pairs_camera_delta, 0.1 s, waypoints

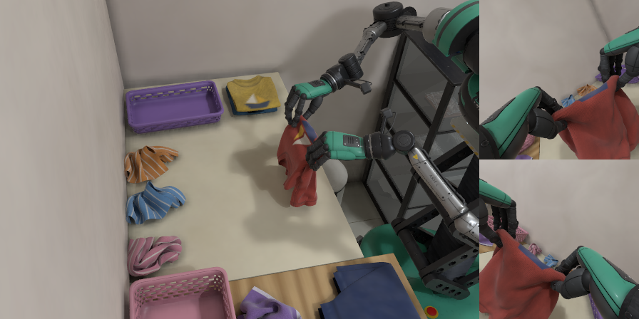R 154 -103 1279, -43 85 31, -77 -17 -62, 3, tips 16 34 125, 22 52 126, 4 52 126, -12 47 121, -27 49 110. L 188 -5 1171, -54 45 71, 83 41 37, 3, tips 15 -35 125, 22 -53 126, 3 -52 126, -12 -47 122, -27 -49 109. Base. Camera 1772, 0 -72 -69

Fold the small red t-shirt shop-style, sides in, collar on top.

R: position x=-6 y=-18 z=-20 rotation rx=+0.7 ry=+3.1 rz=-3.3 grip=-3 thumb thumb_x=+2 thumb_y=+22 thumb_z=-8 index index_x=-2 index_y=-13 index_z=-5 middle middle_x=+0 middle_y=-6 middle_z=-3 ring ring_x=+0 ring_y=+0 ring_z=+0 little little_x=+0 little_y=+0 little_z=+0 | L: position x=-7 y=-19 z=-19 rotation rx=+0.8 ry=+3.0 rz=-3.1 grip=-3 thumb thumb_x=+2 thumb_y=-21 thumb_z=-8 index index_x=-2 index_y=+12 index_z=-5 middle middle_x=+1 middle_y=+6 middle_z=-3 little little_x=+0 little_y=+0 little_z=+0 | base forward=+0 left=+0 turn_left=+0.0
